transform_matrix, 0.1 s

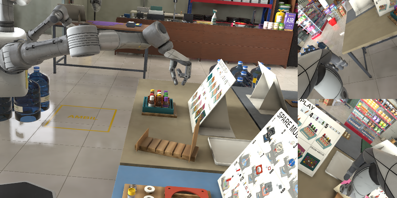R 732 -433 273, 4 -3 -100, 89 -44 5, 4, tips 16 36 134, 17 65 136, 7 47 80, -11 44 71. L 453 499 247, 0 0 -100, -100 0 0, 104, tips 9 10 133, 25 -112 135, 7 -113 135, -11 -113 131. Base. Camera 98 -1680 655, 35 88 -32, 93 -35 7
right matrix: 0.444 0.895 0.044 0.732 0.896 -0.444 -0.026 -0.433 -0.004 0.051 -0.999 0.273; gripper: 0.004; thumb: 0.016 0.036 0.134; index: 0.017 0.065 0.136; middle: 0.007 0.047 0.080; ring: -0.011 0.044 0.071
left matrix: 0.000 -1.000 -0.002 0.453 -1.000 0.000 -0.002 0.499 0.002 0.002 -1.000 0.247; gripper: 0.104; thumb: 0.009 0.010 0.133; index: 0.025 -0.112 0.135; middle: 0.007 -0.113 0.135; ring: -0.011 -0.113 0.131
base: 0.000 0.000 0.000

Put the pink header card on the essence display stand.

right matrix: 0.498 0.865 0.060 0.740 0.867 -0.497 -0.034 -0.487 0.001 0.069 -0.998 0.264; thumb: 0.017 0.036 0.134; middle: 0.007 0.047 0.081
left matrix: 0.000 -1.000 -0.001 0.453 -1.000 0.000 -0.001 0.499 0.001 0.001 -1.000 0.247
